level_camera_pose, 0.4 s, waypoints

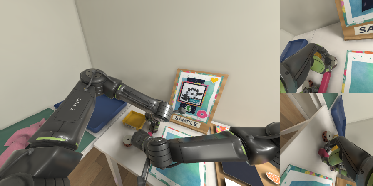R 14 472 277, 26 87 42, -85 0 53, 20, tips 16 27 124, 24 62 125, 6 62 125, -10 43 56, -22 42 51. L 86 448 383, 0 100 0, 19 0 -98, 32, tips 15 -22 125, 24 -70 126, 6 -69 126, -10 -43 57, -22 -42 51. Base. Camera 494, 0 51 86, 100 0 0
R504618319526587542415500553020t500500500i500500500m500500500r500500500l500500500 L521612346500600500519500402032t500500500i500500500m500500500r500500500l500500500 B500500500

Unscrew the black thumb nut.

R503618319526587542415500553005t502524492i498485495m500493498r500499500 L521612346500600500439500421042t500504500i500495500m500493500r500502506l501502507
